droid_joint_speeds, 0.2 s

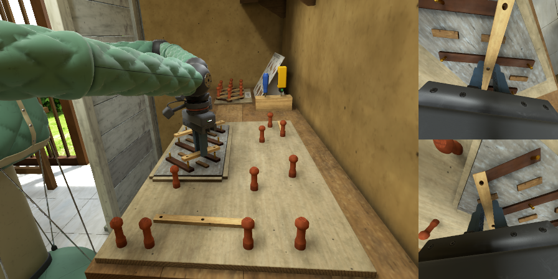R joints 96 20 -104 96 -85 77 27, 764 73 79, 0 0 -100, -74 67 0, 19. L joints 91 58 -97 115 87 -84 -75, 703 287 78, 0 0 -100, -74 67 0, 19. Torso joints 601. Camera 969 -577 387, -24 89 -37, 97 24 -7

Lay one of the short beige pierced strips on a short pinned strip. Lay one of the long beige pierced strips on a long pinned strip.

[-0.03, -0.01, -0.03, 0.01, -0.08, -0.03, -0.01, 1.00, -0.05, -0.01, -0.01, -0.01, -0.05, 0.04, 0.01, 1.00, 0.000]
